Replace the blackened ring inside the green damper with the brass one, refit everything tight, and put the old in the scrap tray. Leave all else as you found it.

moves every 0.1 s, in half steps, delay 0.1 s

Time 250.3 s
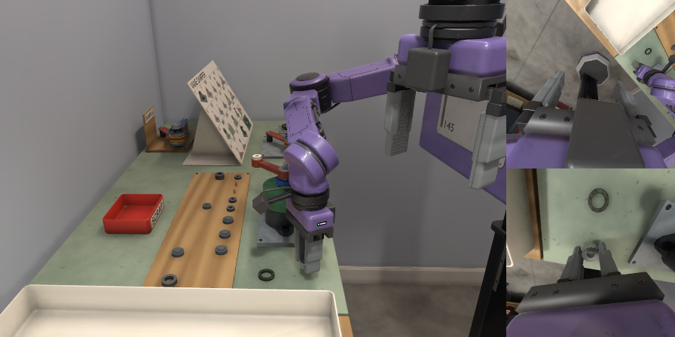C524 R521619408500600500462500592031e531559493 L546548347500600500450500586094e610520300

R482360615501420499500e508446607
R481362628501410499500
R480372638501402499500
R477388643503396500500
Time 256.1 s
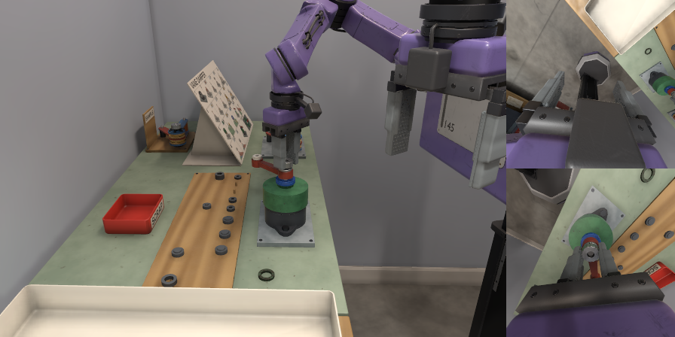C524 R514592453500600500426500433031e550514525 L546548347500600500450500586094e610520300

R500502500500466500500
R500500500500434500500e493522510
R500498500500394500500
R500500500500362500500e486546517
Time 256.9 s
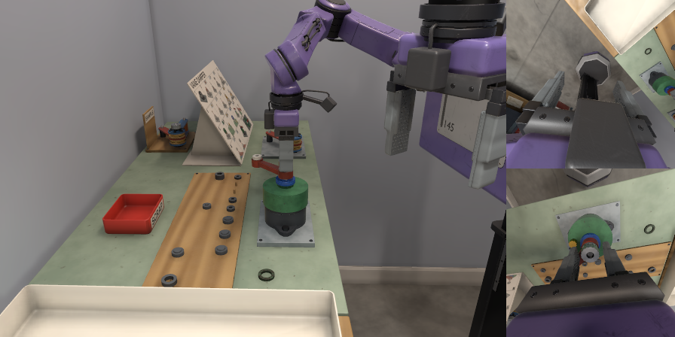C524 R514593453500600500504500400045e548522528 L546548348500600499450500586094e610520300

R500500500500330500500
R500500500500330500500e490548507
R500500500500328500500
R500500500500328500500e493546507
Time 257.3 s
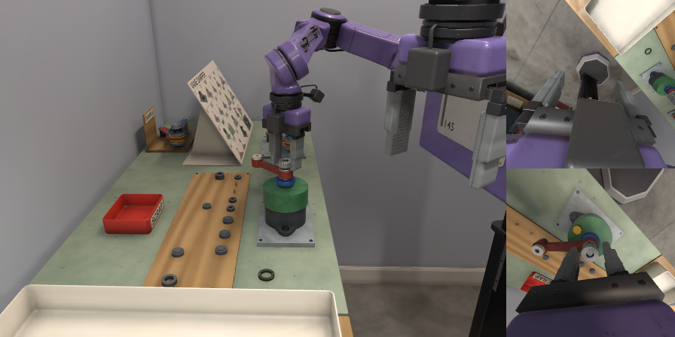C524 R514593453500600500580500440045e546529530 L546548348500600499450500586094e610520300

R500500500500328500500
R500500500500330500500e493544504
R500500500500330500500
R500500500500330500500e494544503
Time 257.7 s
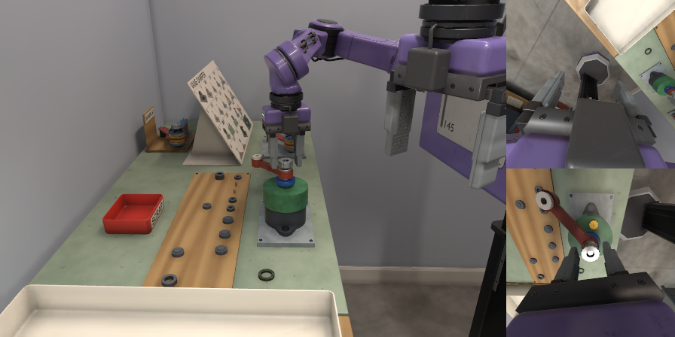C524 R514593453500600500597500526045e545535531 L546548348500600500450500586094e610520300

R500500503500328500500
R500500503500328500500e497542503
R500500503500328500500
R500500500500330500500e494546497
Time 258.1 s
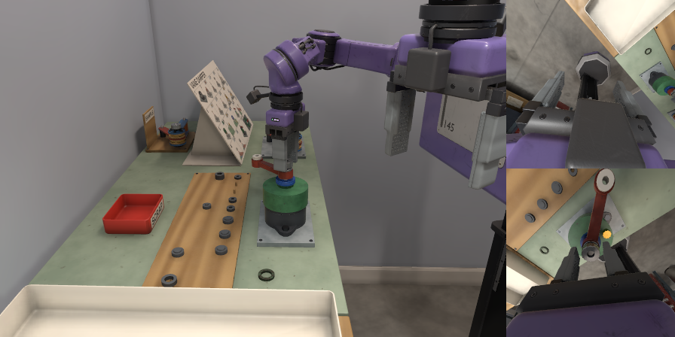C524 R514593453500600500540500592045e544541531 L546548347500600500450500586094e610520300

R500500500500330500500
R501500499500330500500
R500500500500328500500e498548496
R500500500500332500500
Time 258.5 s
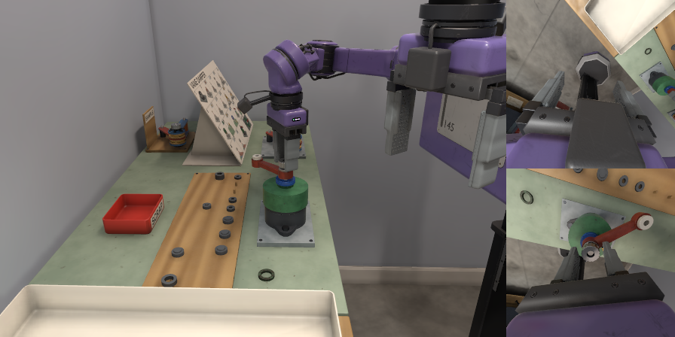C524 R514593453500600500454500589045e544548531 L546548348500600499450500586094e610520300

R500500500499348499500
R500500500500372500500
R500500500500412500500
R500500500500450500477
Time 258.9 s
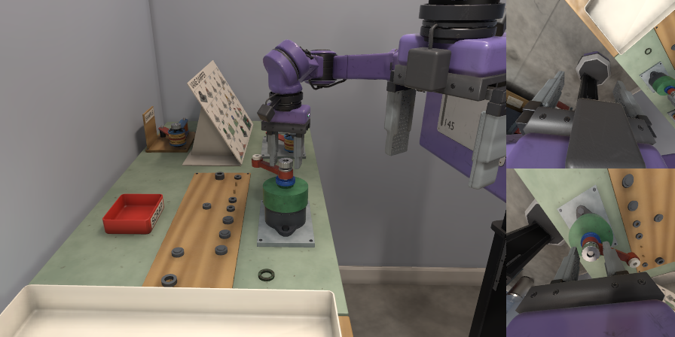C524 R514592453500600500402500519045e544554530 L546548348500600499450500586094e610519300

R500500500500480500500
R500500500500500500500
R500498500500532500500e500496503
R500500500500566500500
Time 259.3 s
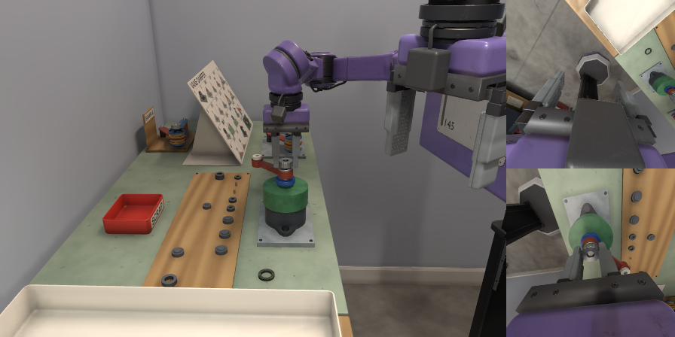C524 R514593453500600500400500505031e543555530 L546548348500600500450500586094e610519300

R500500500500608500500e502480507
R500500500500638500500
R500500500500658500500
R500500500500666500500e502458510
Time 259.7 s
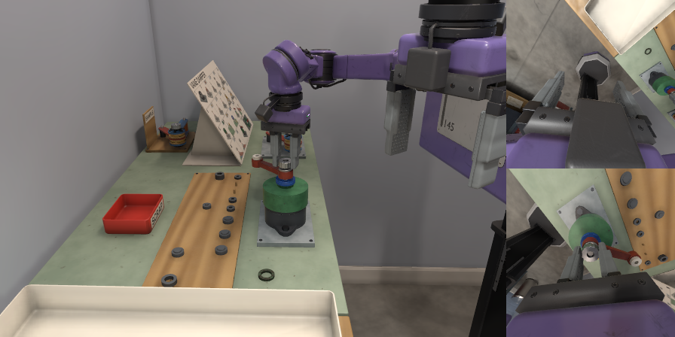C524 R514593453500600500417500556031e544551530 L546548348500600499450500586094e610519300

R500500500500670500500
R500500500500672500500e503464503
R500500500500672500500
R500500500500672500500
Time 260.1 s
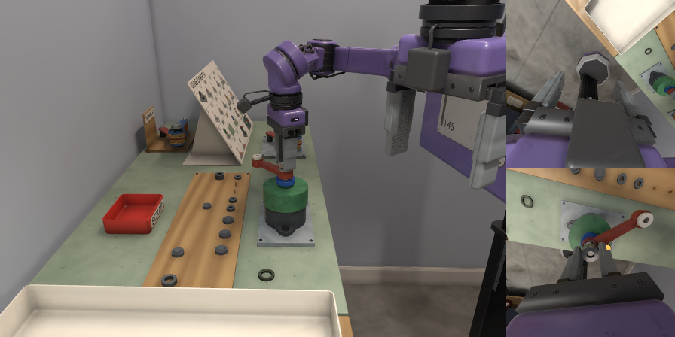C524 R514593453500600500491500600031e544544531 L546548348500600499450500586094e610520300

R500500500500672500500e506458503
R500500500500670500500
R500500500500670500500e506462500
R500500500501670499500
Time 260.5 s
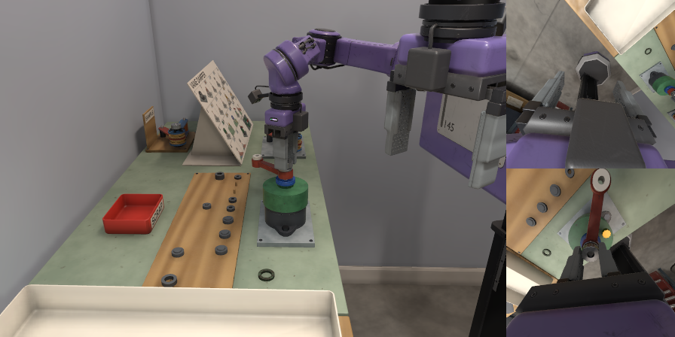C524 R514593453500600500572500569031e545538531 L546548348500600499450500586094e610520300

R500500500501672499500e504462496
R500500500501672499500
R500500500500672500500e505460491
R501500499500672500500
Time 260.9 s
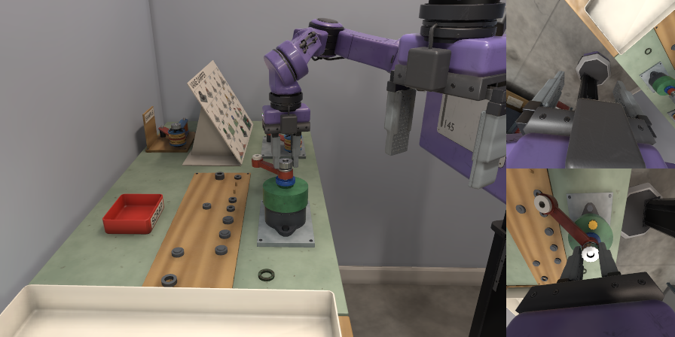C524 R514593453500600500599500487031e546531531 L546548348500600499450500586094e610520300

R503500500500672500500e508458491
R500500500500672500500
R500500500500670500500e510458490
R500500500500670500500
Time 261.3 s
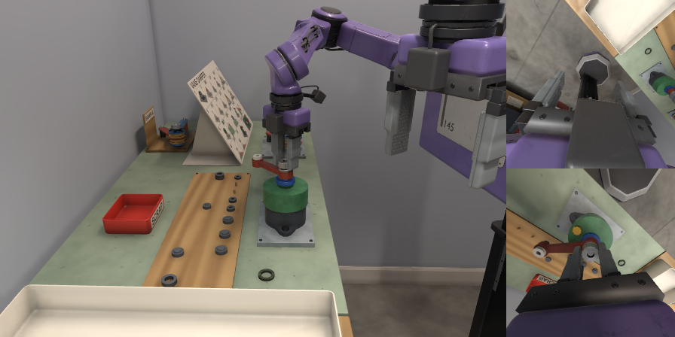C524 R514593453500600500551500414031e547524529 L546548348500600499450500586094e610520300

R500500500499672499500e511456486
R500500500499668499500
R500500500499654499500e512456484
R500500500500630500500
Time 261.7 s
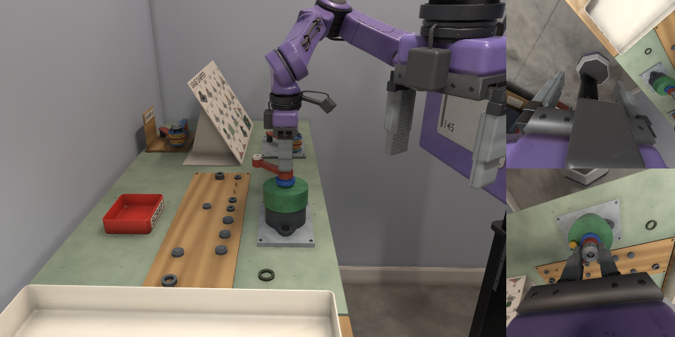C524 R514593453500600500476500403031e548519527 L546548348500600499450500586094e610520300

R500498500500588500500e507476490
R500498500500550500500
hold
hold
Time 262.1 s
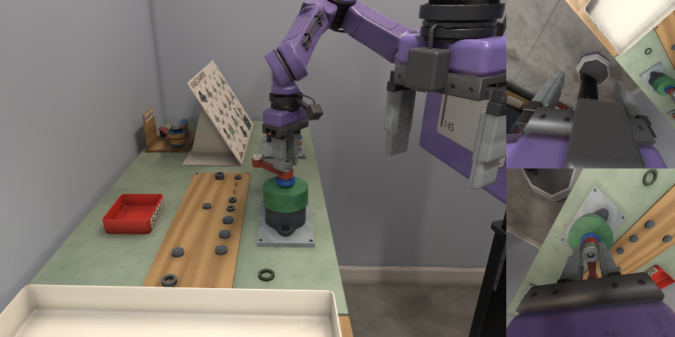C524 R514593453500600500427500432031e550514525 L546548347500600499450500586094e610520300

hold
hold
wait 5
R501496501500498500514
R501496501500492500500
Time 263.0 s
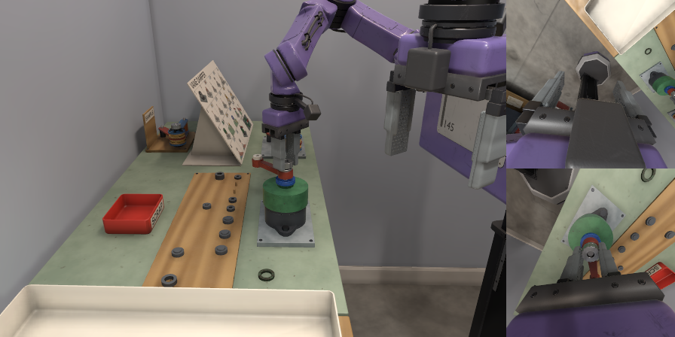C524 R514593453500600500426500433032e550514525 L546548348500600499450500586094e610520300

R501496501500466500500
R501500499500434500500e493522510
R500502500500394500500
R500502500500362500500e486546517
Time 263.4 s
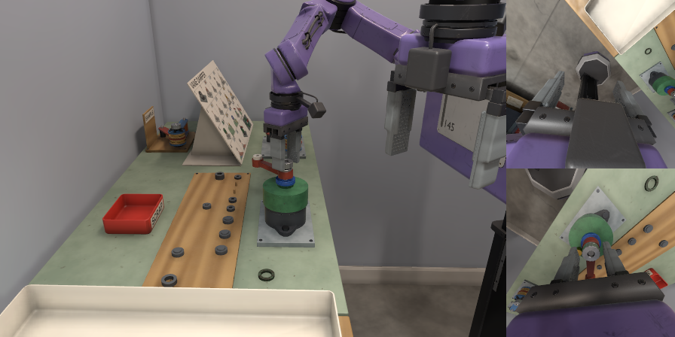C524 R514592453500600500440500420045e550515526 L546548347500600500450500586094e610520300

R500500500500342500500
R500500500500334500500e486552515
R500500500500330500500
R500500500500330500500e489552514
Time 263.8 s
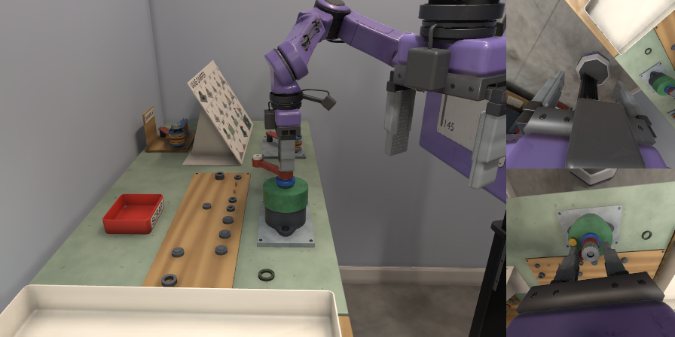C524 R514592453500600500515500401045e548521528 L546548348500600499450500586094e610520300

R500500500500330500500
R500500500500330500500e492548512
R500500500500330500500
R501500501500328500500e493546507
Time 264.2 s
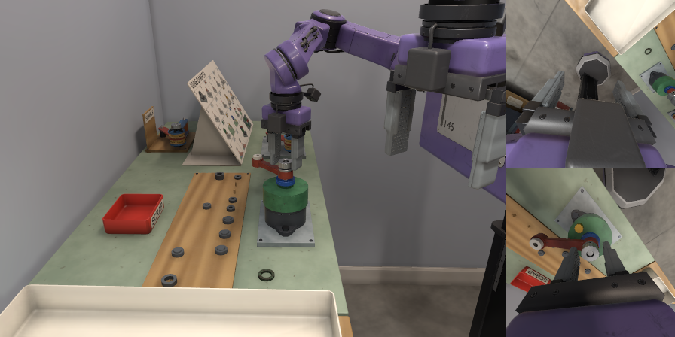C524 R514593453500600500592500460045e546530530 L546548348500600500450500586094e610520300

R500500500500328500500
R500500500500328500500e493544504
R500500500500330500500
R500500500500330500500e494544503
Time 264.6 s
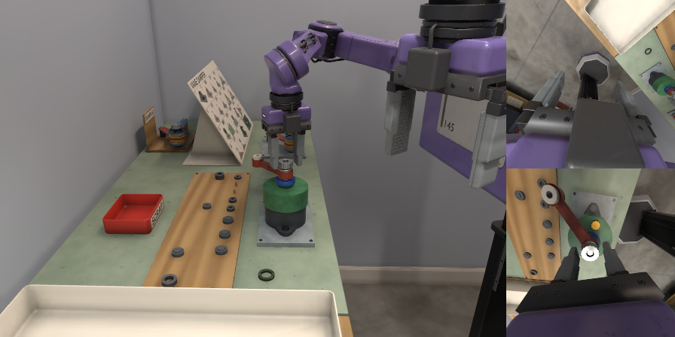C524 R514592453500600500593500537045e545535531 L546548348500600499450500586094e610520300

R500500500500330500500
R500500500500328500500e496544502
R499500501500328500500
R501500501500328500500e496546499
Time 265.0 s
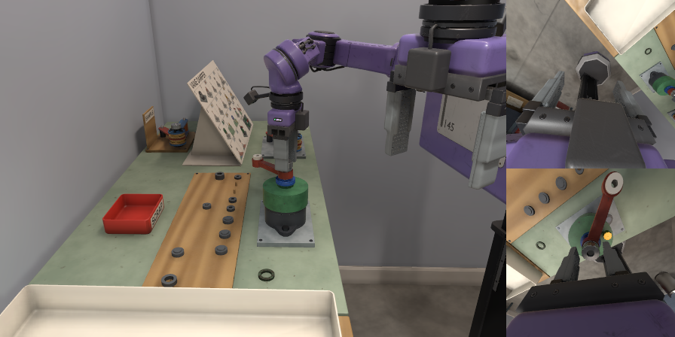C524 R514592453500600500519500598045e544543531 L546548348500600500450500586094e610520300

R501500501500330500500
R500502500500330500500
R500500500500330500500e498546496
R500500500500332500500
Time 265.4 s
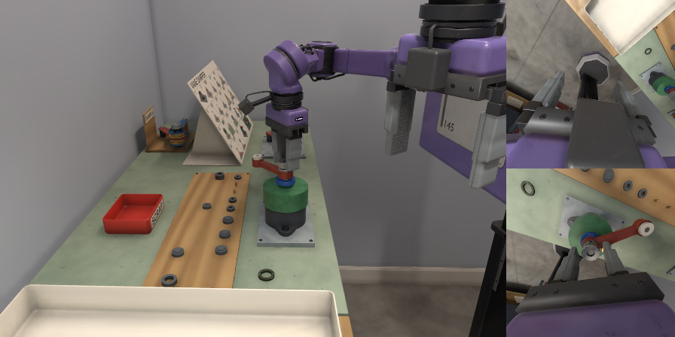C524 R514593453500600500435500576045e544549531 L546548348500600499450500586094e610520300

R500500500499348499500
R500502500500370500500
R500500500500412500500e500526497
R500500500500450500477
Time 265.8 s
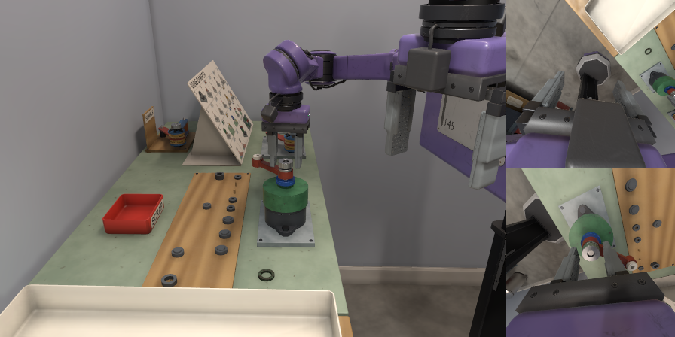C524 R514593453500600500402500519045e544554530 L546548348500600499449500586094e610519300

hold
R500500500500500500500
R500500500500532500500
R500500500500568500500
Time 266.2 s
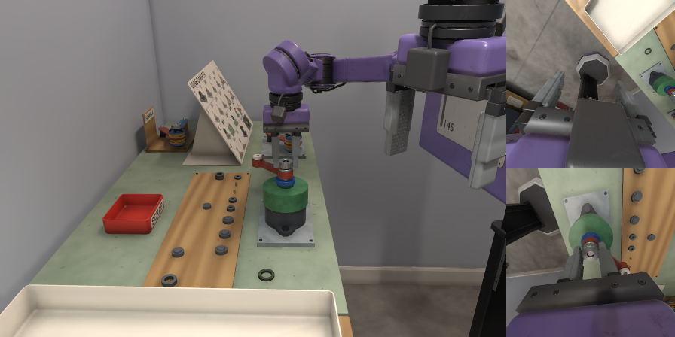C524 R514593453500600500400500507031e543556529 L546548348500600499450500586094e610520300

R500500500500608500500e502474507
R500500500500638500500
R500500500500658500500
R501500501500666500500e502460507
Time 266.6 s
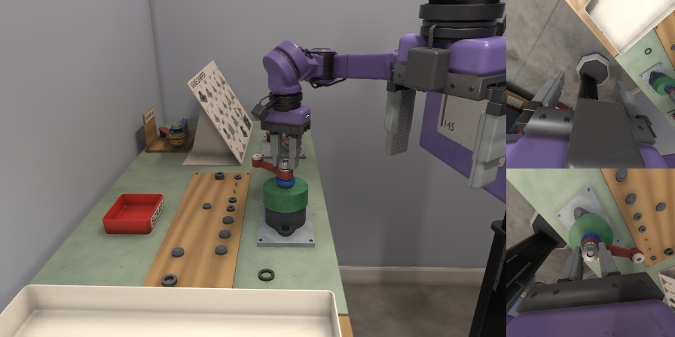C524 R514593453500600500423500564031e544551530 L546548348500600499450500586094e610520300

R501500501500670500500
R500500500500670500500
R500500500500672500500e504458504
R500500500500672500500
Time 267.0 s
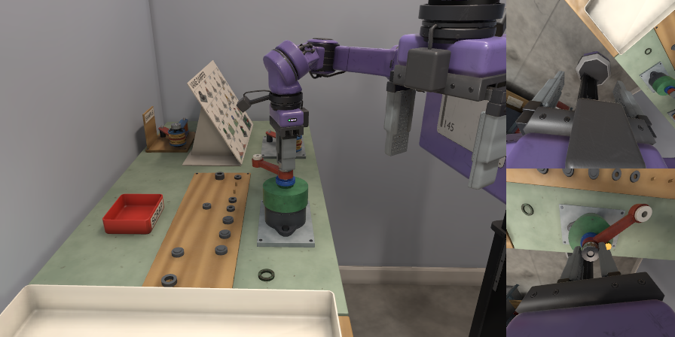C524 R514593453500600500502500600031e544544531 L546548348500600499450500586094e610520300

R501500501501672499500e504462501
R501500501501672499500
R500500500501672499500e504462498
R500500500501670499500
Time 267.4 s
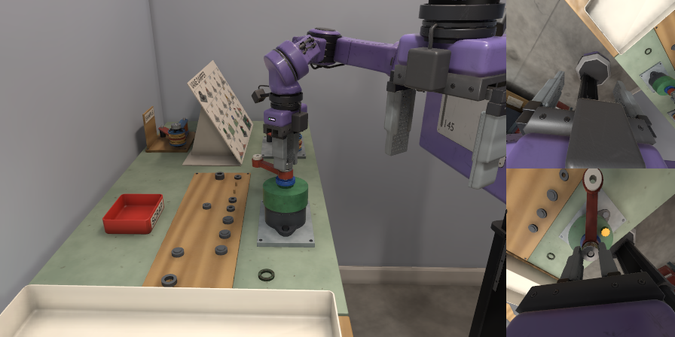C524 R514593453500600499579500561031e545538531 L546548347500600499450500586094e610520300

R501500501501670499500e504464496
R501500501501670499500
R501500501501672499500
R500500500501672499500e507456493
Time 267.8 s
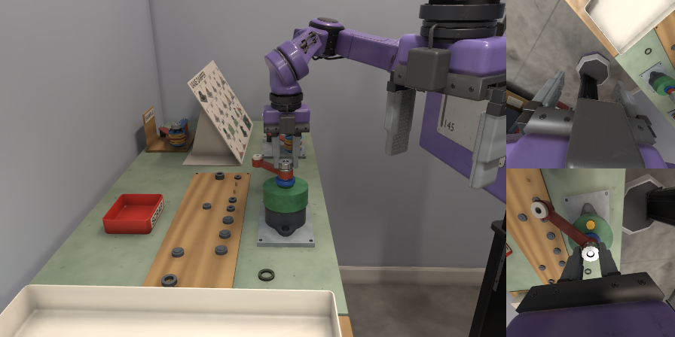C524 R514593453500600500597500476031e546532531 L546548347500600499450500586094e610520300

R500500500500672500500
R501500501500672500500e508460491
R501500501500672500500
R500500500500672500500e510456487
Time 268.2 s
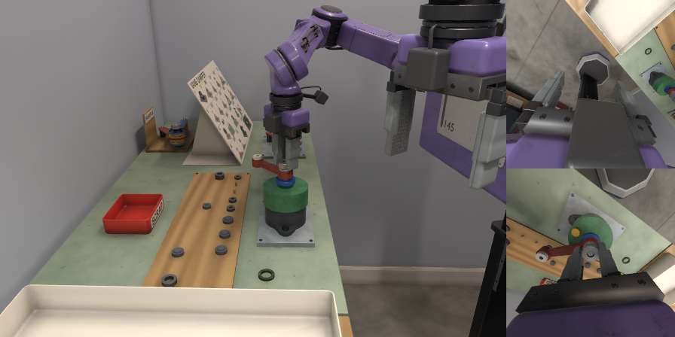C524 R514593453500600500542500409031e547525529 L546548348500600499450500586094e610520300

R500500500500670500500
R500500500500668500500e512454484
R500500500500652500500
R501500501500630500500e511464486
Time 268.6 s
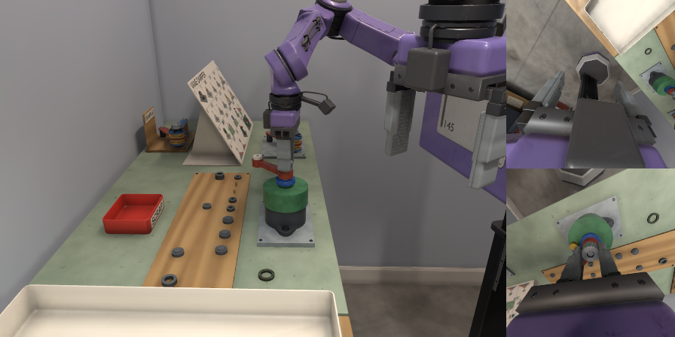C524 R514593453500600500457500410031e549518527 L546548348500600499450500586094e610520300

R500500500500588500500
R501500501500550500500
hold
hold
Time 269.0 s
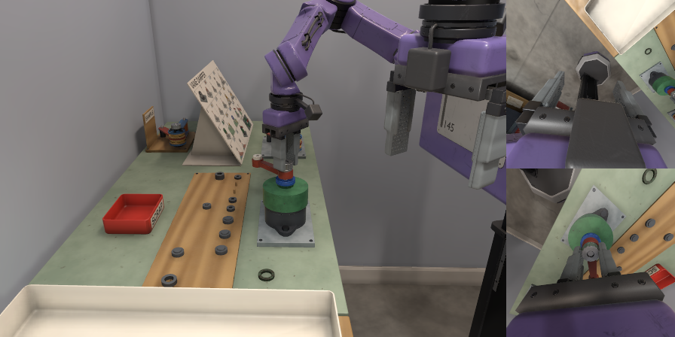C524 R514593453500600500426500433031e550514525 L546548347500600499450500586094e610520300

hold
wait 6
R501502501500500500514
R501502501500494500500
R500500500500468500500
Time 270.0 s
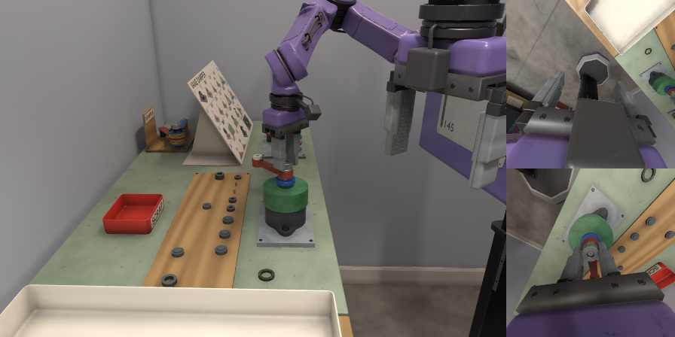C524 R514593453500600500426500433045e550514526 L546548347500600500450500586094e610520300

R500500500500434500500e492522509
R500500500500392500500
R500500500500362500500e486546517
R500500500500342500500
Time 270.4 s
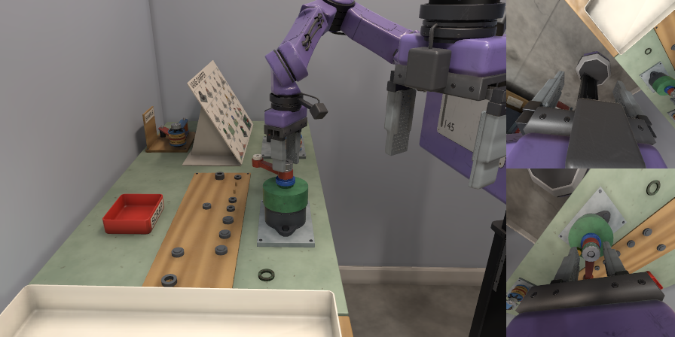C524 R514593453500600500453500412045e549518527 L546548347500600500450500586094e610520300

R500500500500334500500e488552516
R500500500500330500500
R500500500500330500500e490550513
R500500500500328500500
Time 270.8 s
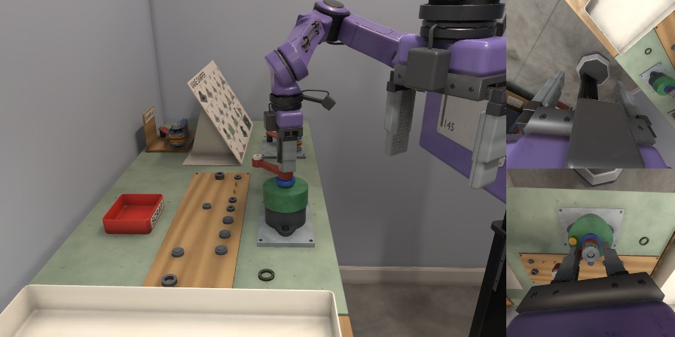C524 R514593453500600500526500403045e547524529 L546548348500600500450500586094e610520300

R500500500500328500500e490548510
R500500500500328500500
R500500500500330500500e492544506
R500500500500330500500
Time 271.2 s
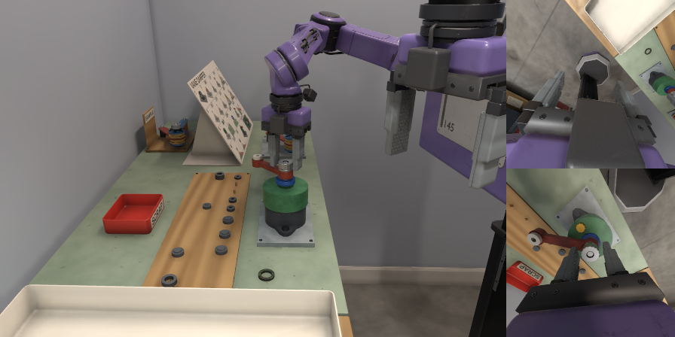C524 R514593453500600500592500460045e546531531 L546548348500600499450500586094e610520300

R500500500500330500500e494544506
R500500500500328500500
R500500500500328500500e494546503
R500500500500328500500
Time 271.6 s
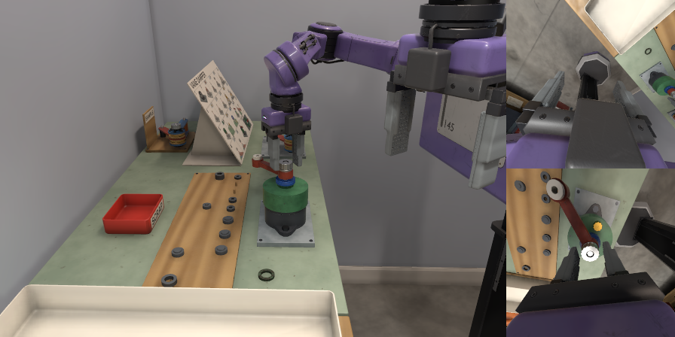C524 R514593453500600500588500547045e545537531 L546548347500600500450500586094e610520300

R500500500500330500500
R500500500500330500500e496540499
R500500500500330500500
R501500501500330500500e499548499 Le500500500
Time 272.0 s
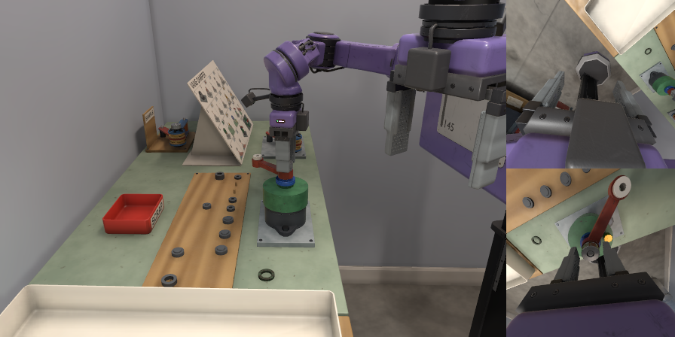C524 R514593453500600500508500600045e544544531 L546548348500600499450500586094e610520300

R501500501499328499500
R500500500499328499500
R500500500499332499500e500546497
R500500500499348501500
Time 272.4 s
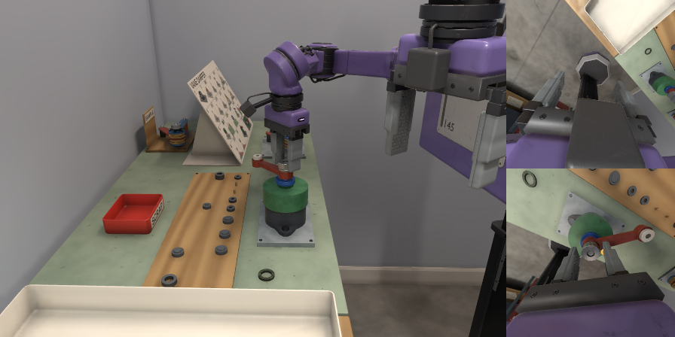C524 R514593453500600500427500568045e544551530 L546548348500600499450500586094e610520300

R500500500499372501500
R500502500500412500500
R500502500500450500477
R500502500500480500500
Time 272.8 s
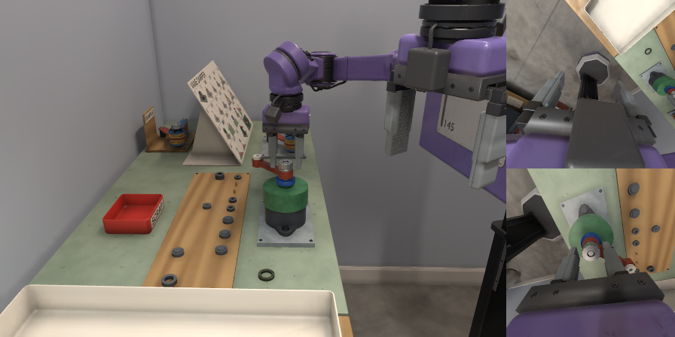C524 R514593453500600500401500513045e544555530 L546548348500600499450500586094e610520300

R500500500500502500500
R500500500500532500500e499494499
R500500500500566500500
R500500500500608500500e502476507
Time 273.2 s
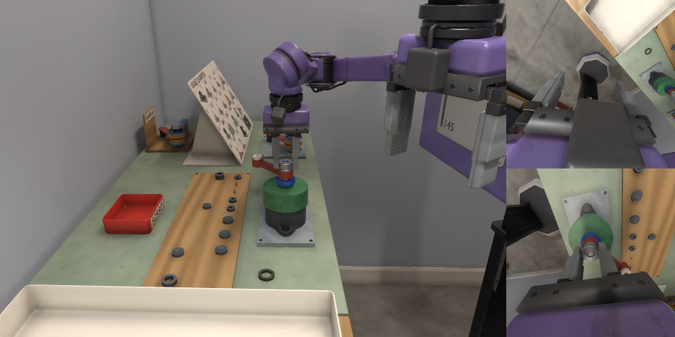C524 R514593453500600500401500512031e544555530 L546548348500600499450500586094e610520300

R501500501500638500500
R501500501500658500500e503460508
R501500501500666500500
R500500500500670500500e503462506
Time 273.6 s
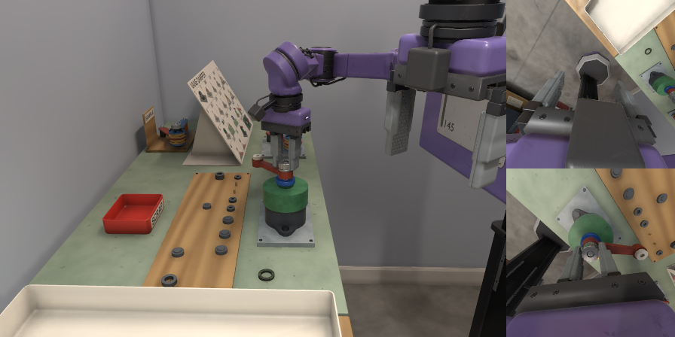C524 R514593453500600500431500572031e544549531 L546548347500600499450500586094e610520300

R500500500501670499500
R500500500501672499500e503462503
R500500500501672499500
R501500501501672499500e504460501
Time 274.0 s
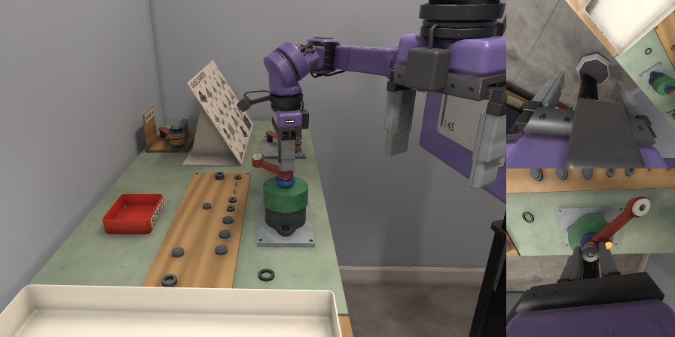C524 R514593453500600500513500599031e544543531 L546548347500600499450500586094e610520300

R501500501501672499500
R501500501501670499500e504460498
R501500501501670499500
R501500501501670499500e503462491
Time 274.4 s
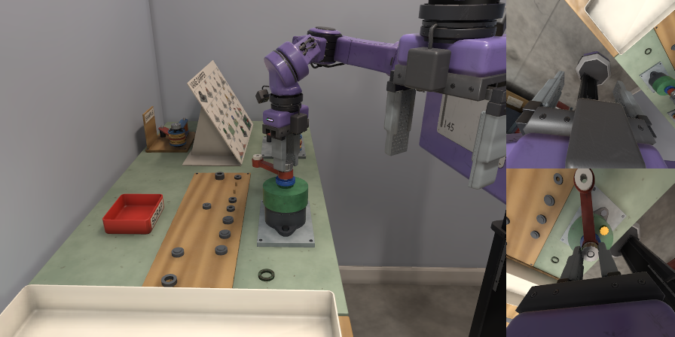C524 R514593453500600499586501552031e545537532 L546548347500600499450500586094e610520300

R501500501501672499500
R501500501501672499500e506462494
R501500501501672499500
R501500501501672499500e507456490
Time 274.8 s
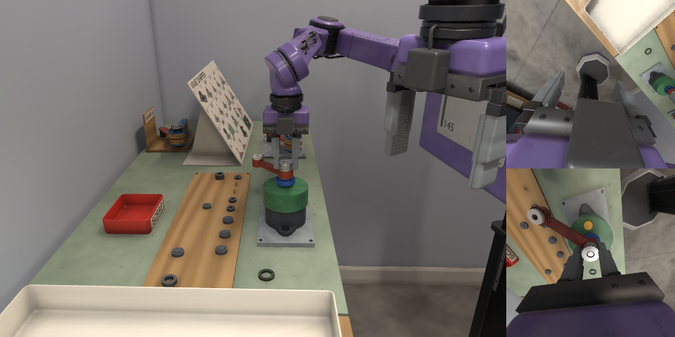C524 R514593453499600500594500465031e546530531 L546548347500600500450500586094e610520300

R501500501501672499500
R501500501500672500500e508458488
R503500500500672500500
R503500500500670500500e509456484
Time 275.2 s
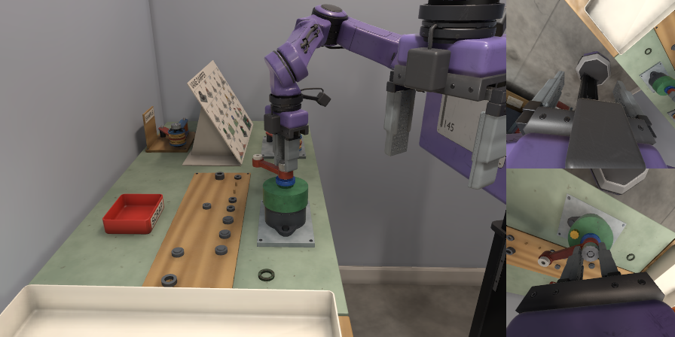C524 R514594453500600500542500409031e547525529 L546548347500600499450500586094e610520300

R501500499500668500500
R501500499500652500500e511458483
R501500499500630500500
R503500500500588500500
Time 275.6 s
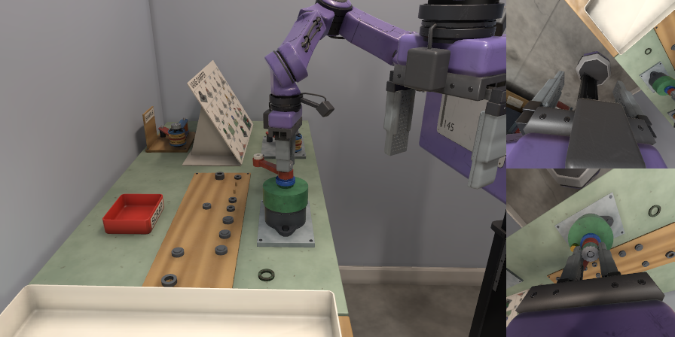C524 R514594453500600500449500414031e549517526 L546548348500600499450500586094e610520300

R503500500500550500500
hold
hold
hold
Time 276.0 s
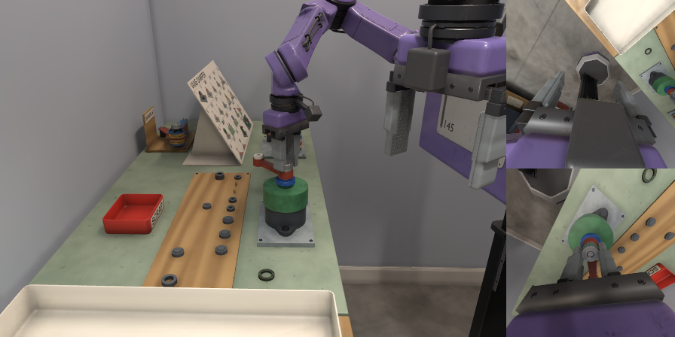C524 R514594453500600500426500433031e550514526 L546548348500600499450500586094e610520300

hold
R501500499500498500514
R501500499500492500500
R500500500500466500500e494514506
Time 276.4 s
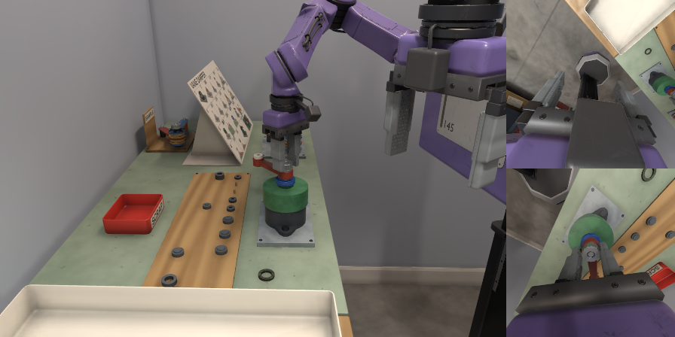C524 R514594453500600500426500433045e550514525 L546548348500600499450500586094e610520300

R500498500500432500500
R499500501500392500500e489538514
R500500500500362500500
R500500500500342500500e486550517
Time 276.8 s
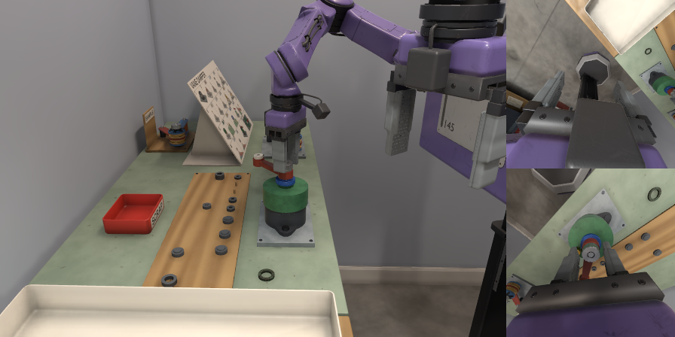C524 R514594453500600500453500412045e549517527 L546548347500600500450500586094e610520300

R500500500500334500500
R500500500500330500500e488552516
R500500500500330500500
R499500501500330500500e492550514
